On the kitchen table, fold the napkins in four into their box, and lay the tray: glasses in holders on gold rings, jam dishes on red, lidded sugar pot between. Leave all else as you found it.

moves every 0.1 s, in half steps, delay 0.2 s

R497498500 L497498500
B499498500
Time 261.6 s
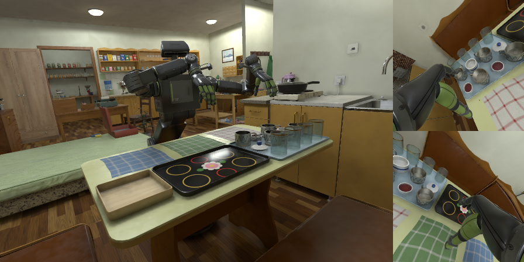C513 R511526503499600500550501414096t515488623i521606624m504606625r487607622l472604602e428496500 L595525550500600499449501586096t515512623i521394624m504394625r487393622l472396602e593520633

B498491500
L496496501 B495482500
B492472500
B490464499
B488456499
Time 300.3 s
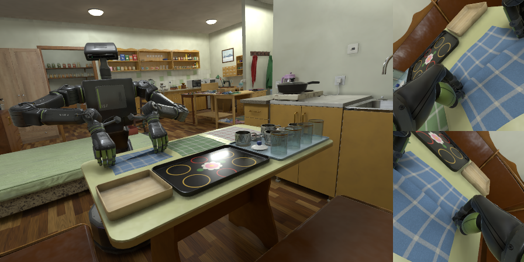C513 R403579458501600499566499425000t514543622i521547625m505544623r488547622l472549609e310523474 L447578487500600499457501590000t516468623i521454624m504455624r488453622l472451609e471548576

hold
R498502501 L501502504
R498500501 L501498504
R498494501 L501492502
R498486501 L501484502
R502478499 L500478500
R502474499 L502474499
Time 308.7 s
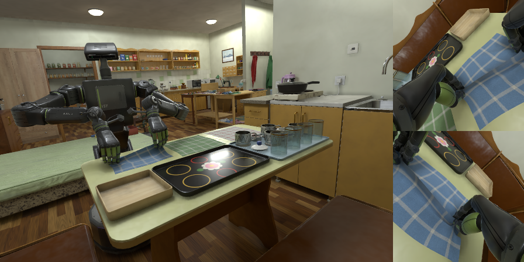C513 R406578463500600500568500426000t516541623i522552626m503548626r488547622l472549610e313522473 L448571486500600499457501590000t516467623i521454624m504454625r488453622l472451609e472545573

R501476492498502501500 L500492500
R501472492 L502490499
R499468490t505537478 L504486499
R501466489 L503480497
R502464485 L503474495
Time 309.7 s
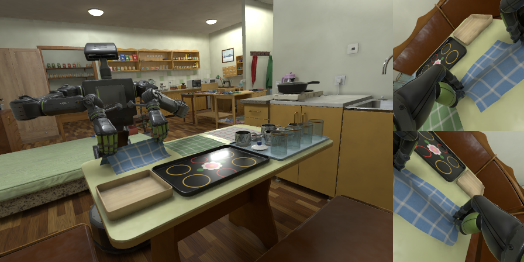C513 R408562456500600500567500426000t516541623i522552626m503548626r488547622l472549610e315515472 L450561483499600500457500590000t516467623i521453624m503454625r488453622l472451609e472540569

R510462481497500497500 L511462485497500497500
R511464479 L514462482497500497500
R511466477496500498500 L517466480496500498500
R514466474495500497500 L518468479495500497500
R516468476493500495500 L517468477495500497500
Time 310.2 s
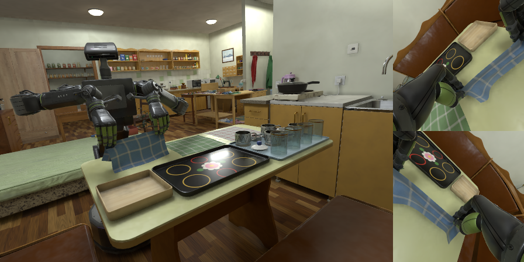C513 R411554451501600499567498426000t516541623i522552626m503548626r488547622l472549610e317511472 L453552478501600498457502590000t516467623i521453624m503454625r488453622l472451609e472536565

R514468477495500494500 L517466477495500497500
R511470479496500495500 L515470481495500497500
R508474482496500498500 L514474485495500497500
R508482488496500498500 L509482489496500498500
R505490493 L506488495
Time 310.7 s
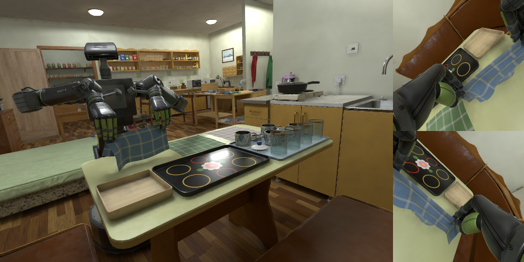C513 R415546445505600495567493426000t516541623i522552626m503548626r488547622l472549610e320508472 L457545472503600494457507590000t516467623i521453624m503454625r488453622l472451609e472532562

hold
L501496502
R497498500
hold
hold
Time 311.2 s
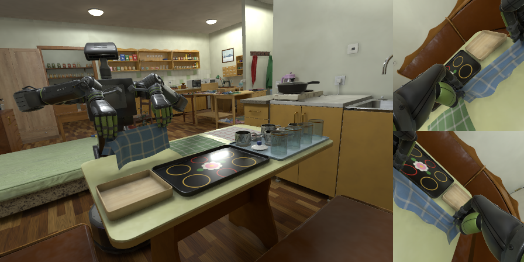C513 R416544443505600493567492426000t516541623i522552626m503548626r488547622l472549610e321507472 L458543471503600493457508590000t516467623i521453624m503454625r488453622l472451609e471530561

hold
hold
hold
hold
hold
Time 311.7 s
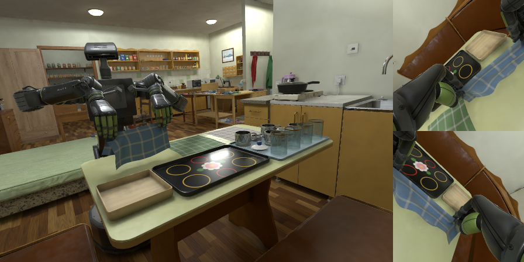C513 R416544443505600493567491426000t516541623i522552626m503548626r488547622l472549610e321507472 L458543471503600493457508590000t516467623i521453624m503454625r488453622l472451609e471530561

hold
hold
hold
hold
hold
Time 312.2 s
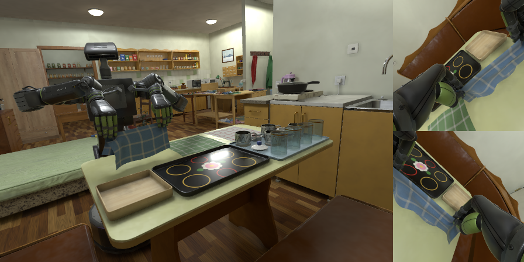C513 R416544443505600493567491426000t516541623i522552626m503548626r488547622l472549610e321507472 L458543471503600493457508590000t516467623i521453624m503454625r488453622l472451609e471530561

hold
hold
hold
hold
hold
hold
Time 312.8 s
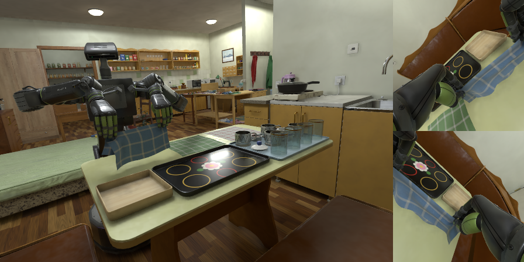C513 R416544443505600493567491426000t516541623i522552626m503548626r488547622l472549610e321507472 L458543471503600493457508590000t516467623i521453624m503454625r488453622l472451609e471530561

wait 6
R497500503499500498500 L498500504499500498500
R494502505 L495502507
R489506512497500497500 L491508514496500498500
R487510519497500497500 L486510520496500498500
R486514526496500495500e479506500 L481514524495500497500e510512520
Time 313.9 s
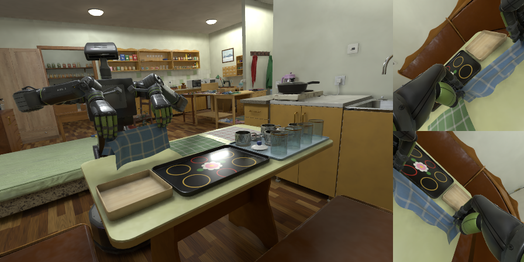C513 R416545444506600493567490426000t516542623i522552626m503548626r488547622l472549610e319508472 L457543471504600492457509590000t516467623i521453624m503454625r488453622l472451609e472531562

R484516527496500495500 L481516527495500497500
R484516527496500495500 L481518527495502497500
R484520527496500495500 L483520526495500497500
R484522527496500495500 L481522524493500498500
R483524526496500495500 L481524527
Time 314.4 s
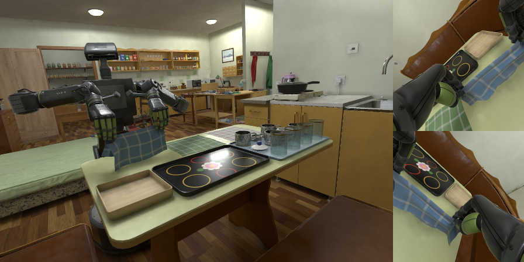C513 R412548449510599490567486427000t516541623i522552626m503548626r488547622l472549610e314510472 L453548477507599487458515589000t516467623i521453624m503454625r488453622l472451609e474535567

R483524526496500495500 L481526527496500498500
R481526527496500495500 L481526527495500497500
R483526529495500497500 L481526527495500497500
R484526527495500497500 L483524526495500497500
R484526524 L483524526495500497500
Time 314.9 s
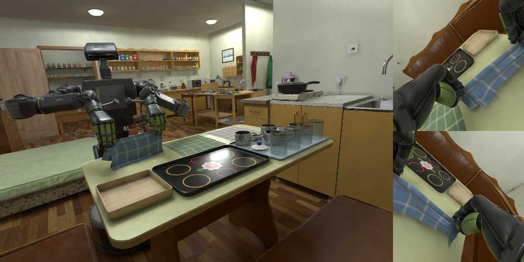C513 R408556457514598485566480427000t516542623i522552626m503548626r488547622l472549610e308516473 L448555484509598481458521588000t516467623i521454624m503454625r488453622l472451609e474542574

R484526524497500497500 L483526526496502498500
R483526526496500495500 L483526526496502498500
R483526526495500494500e484516506 L486526526495500497500
R483528526495500497500 L486528526495498497500
R483528526495500497500 L483528526495500497500
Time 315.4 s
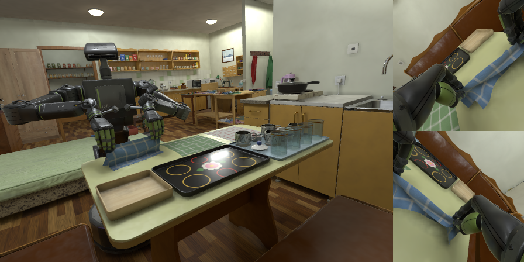C513 R404563463517597482565475428000t516542623i522552626m503548626r488547622l472549610e304521474 L444562489511597477459525588000t516467623i521454624m503454625r488453622l472451609e474546579

R484528524496500495500 L483526526494500500500
R484526524496500495500 L484526524496500498500
R486522523 L486522523496500498500
R486518520496500498500 L487518522496500498500
R487516519496500498500 L487516522496500498500
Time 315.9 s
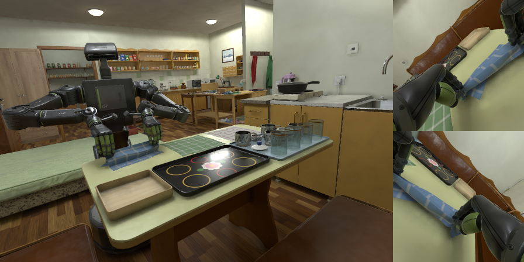C513 R399571470521595478564469429000t516542623i522552626m503548626r488547622l472549610e299527476 L440570496513595472459531586000t516467623i521454624m503454625r488453622l472451609e473552587

R487516519497500497500 L486516520496500498500
R489514518497500497500 L489512518e501504513
R489510515 L491510514499500498500
R492506512499500498500 L494506511
R495502507 L494504508499500498500
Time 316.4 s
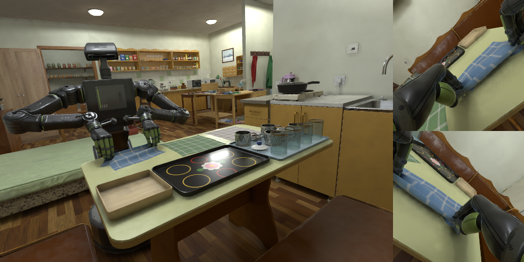C513 R396575474523594475563466430000t516542623i522552626m503548626r488547622l472549610e297531478 L437574501515594469460534585000t516467623i521454624m503454625r488453622l472451609e472555591

R498500504
hold
L501498502
hold
hold
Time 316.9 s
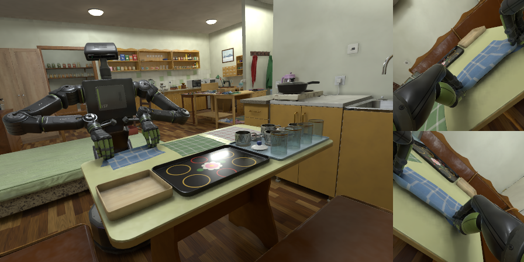C513 R395576475523594475563466430000t516542623i522552626m503548626r488547622l472549610e297531478 L436576502515594469460535585000t516467623i521454624m503454625r488453622l472451609e472555592

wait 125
Rt504534481i496475487m502489493r500501500l500501500 Lt503464483i497519489m502509494r500499500l500499500
Rt502520491i498487494m501497496r500505500l499505500 Lt501476492i499508495m501501497r499495500l499495500
R500498503t500499500i499503499m501509500r500508500l499509500 Lt499494500i500492500m501490500r500490500l499490500
Rt499492502i499507499m501512500r500511500l500512500 L498496501t499501502i500486502m501488502l500489500
Rt499487502i498511499m501513500 Lt498506501i499486500m501487500r501492499l500491500
R498496504t499487502i498509499r500509500l500507500 Lt499508501r500492500l500493500
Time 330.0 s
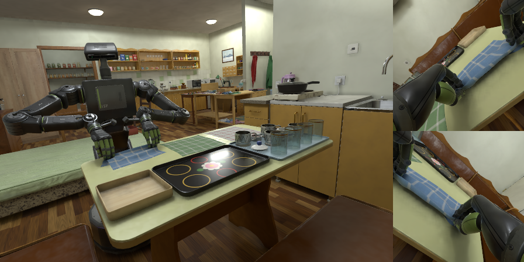C513 R396576475523594475563466430000t515541623i522555626m504556625r488554622l471558609e297532478 L436575502515594469460535585003t516463623i521445625m504445625r488445622l472443609e472555592

Ri499507500m500506500r500508500l501507500 Lt499507500i500494499m500494499r500491500l500492500
Rt500497500 L498496504500500503500t500504500i500498500
R500496503t500497500i501503501m500504500r500506500l501505500 Lt500504500i500497500m500496500r500494500l501494500
R498492504 L498494504500500500500
R495488507t500495500i500504500m500504500r500505500l500504500 L495488507t500504500i500496500m500496500r500496500l500496500
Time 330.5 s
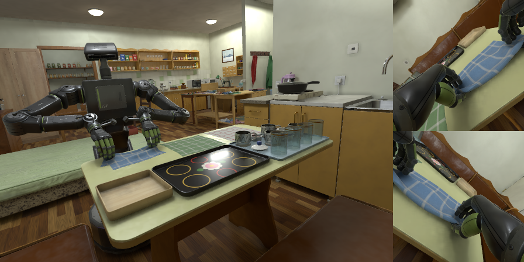C513 R395576476523594475563466430022t515529625i521566625m504566625r488565622l473568609e297532478 L436575502514594469460534585022t515472624i521434625m504435625r488435622l472432609e472555592

R492484509498500501500r500503500 L494482511
R491478511t500495500i500504500m500504500r500504500l500505500e496486495 L495478512t500505500i500496500m500496500r500496500l500496500
R491474511i500503500e496482495 L496476514501500502500
R491470508503500503500t500496500i500504500m500504500r500504500l500505500 L498472513504500502500t500505500i500495500m500495500r500495500l500495500
R490466504507500505500 L501464510507500502500l500497500
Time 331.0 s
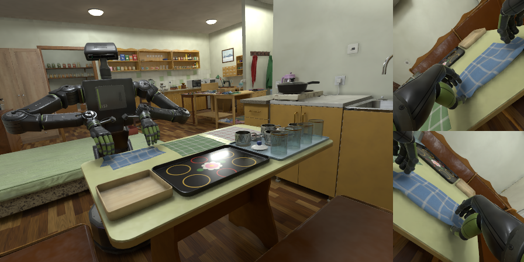C513 R394572478523594474563465431033t515523624i521571626m504571625r488572622l473574610e296530478 L435571504514594469460534585033t515477624i521429625m504429625r488429622l472427609e472555592

R492458499509500508500t501495500i500505500m500505500r500505500l500504500 L504458507510500505500t500505500i500495500m500495500r500495500l500495500
R492454497511500509500m500503500 L505454506512500505500r500497500l500497500
R493452495511500509500t500495500i500505500m500505500r500505500l500504500 L508452506514500507500t500505500i500496500m500496500r500496500l500496500
R493454495511500509500m500503500r500503500 L508454506514500507500l500497500
R493460495509500508500t500497500i500503500m500503500r500503500l500503500 L507462505512500505500i500497500m500497500r500497500l500497500e510472475
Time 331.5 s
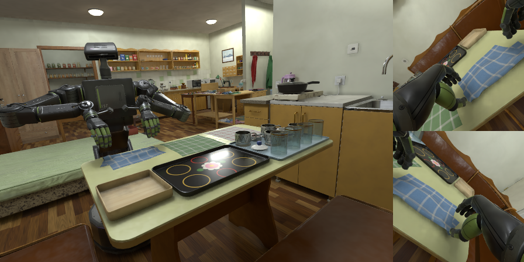C513 R391561478516597482565476428046t515516625i521578625m504578625r488578622l473580610e295521476 L436560507510597478458524588047t515484624i521422625m504422625r488422622l472420609e474549586

R493472498505500506500r500501500 L505472503
R496484501503500503500 L503484503504500502500
R498492501501500502500
hold
hold
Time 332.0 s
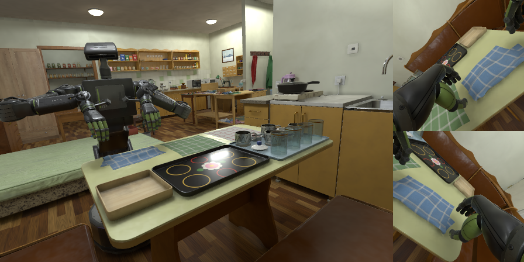C513 R390555477512598487566482427052t515514625i521580625m504580625r488581622l473583610e295516475 L437555508507599484458517589052t514486624i521420625m504419625r488419622l472417609e476545582

hold
R503500497501498502500i500499500m500499500 L502500499500498500500i500501500m500501500r500501500l500501500
R509504492t500501500r500498500l500498500e506494498 L505502493501496502500t501499500m500500501r500502500l500502500
R518508481503498503500t500507500i500497500m500498500 L508506485503494503500t501494500i500503500m500501500l500502500
R526512475504496505500t500505500i500495500m500495500r500495500l500497500 L513510478505490503500t500495500i500504500m500504500r500504500l500504500
R533514468505492506500t501511498i500494499m500496499l500497500 L517516471507488505500t500496500i500502500m500502500
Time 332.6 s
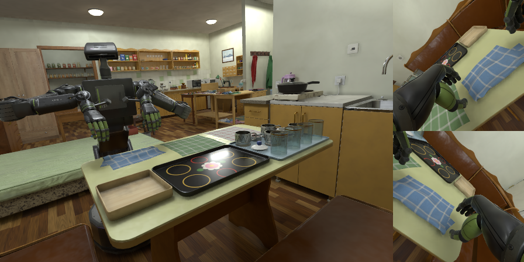C513 R391556476511599488567483428051t515514625i521580625m504580625r488580622l473582610e296516475 L437555507507599485456516589051t515486624i521420625m504420625r488420622l472418609e475545582

R536516463507492508500t500503500i500496500m500496500r500496500 L520518469508486503500t501485497i500508499m500505499r500505500l500505500
R538518459508492509500t500506499i500496500m500498500r500497500l500496500 L519518467510484505500t500497500i500504500m500505500r500504500
R538518459507492508500t501514497i500492499m500495499r500495500l500494500 L519518467508484506500t500498500i500504500r500505500l500504500
R538518461508494506500t500501500i500498500m500499500 L520520469508486506500t499503502i500502501m500504501l500503500
R536520465507494505500t500509498i500494499m500496499r500496500l500496500e539498495 L519522470507488505500t500498500i500501500m500501500r500503500l500504500
